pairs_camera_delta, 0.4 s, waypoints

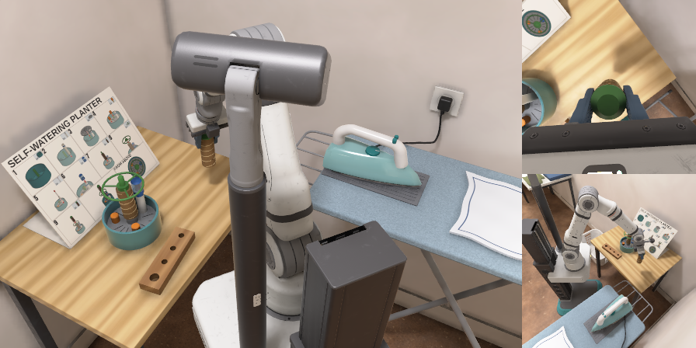R -159 -96 1451, -13 53 84, 89 -31 33, 41. Base. Camera 1107, -1 -74 -67

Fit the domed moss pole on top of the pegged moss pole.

position x=-113 y=-14 z=-108 rotation rx=-0.2 ry=-11.1 rz=-10.1 grip=-10 | base forward=+0 left=+0 turn_left=+0.0
